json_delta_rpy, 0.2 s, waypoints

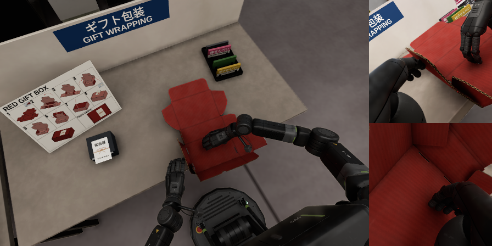R 438 -46 797, 10 0 -99, 10 100 1, 75, tips 15 0 124, 20 89 125, 4 92 125, -12 93 121, -28 94 107. L 362 176 876, 28 -29 -91, -83 41 -39, 96, tips 15 21 118, 21 -121 116, 4 -115 120, -13 -116 117, -28 -113 96. Base. Camera 233 237 1818, 34 -18 -92, -44 -90 1

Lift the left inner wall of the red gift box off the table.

{"right": {"position": {"x": -2.6, "y": -3.3, "z": -16.1}, "rotation": {"roll": -1.7, "pitch": 0.4, "yaw": 0.1}, "grip": 0.77, "thumb": {"thumb_x": 0.2, "thumb_y": 2.9, "thumb_z": 1.0}, "index": {"index_x": 0.5, "index_y": 2.0, "index_z": 0.5}, "middle": {"middle_x": 0.0, "middle_y": -0.7, "middle_z": 0.0}, "ring": {"ring_x": 0.0, "ring_y": -0.2, "ring_z": 0.0}, "little": {"little_x": 0.2, "little_y": -0.6, "little_z": 0.2}}, "left": {"position": {"x": 2.9, "y": 30.6, "z": -14.7}, "rotation": {"roll": 1.4, "pitch": 3.5, "yaw": -0.5}, "thumb": {"thumb_x": -0.1, "thumb_y": 0.0, "thumb_z": -0.2}, "index": {"index_x": 0.9, "index_y": 1.3, "index_z": 0.5}, "middle": {"middle_x": 0.1, "middle_y": -0.3, "middle_z": -0.3}, "ring": {"ring_x": 0.0, "ring_y": 0.1, "ring_z": 0.7}, "little": {"little_x": 0.1, "little_y": -0.1, "little_z": -0.1}}, "base": {"forward": -0.1, "left": 0.1, "turn_left": 0.0}}
